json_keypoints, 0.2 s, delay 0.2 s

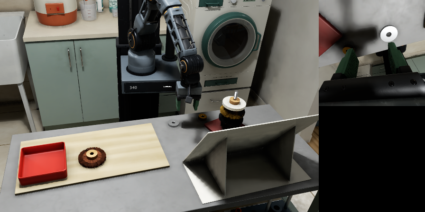R 470 155 103, 0 0 -100, -3 -100 0, 60. Camera 1489 -114 814, -82 12 -57, 12 99 4
{"arm": {"points": [470.1, 155.7, 223.1, 470.9, 195.5, 103.0, 468.8, 115.1, 103.2]}}

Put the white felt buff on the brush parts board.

{"arm": {"points": [488.1, 220.3, 300.3, 486.5, 260.0, 180.1, 489.1, 179.6, 180.5]}}
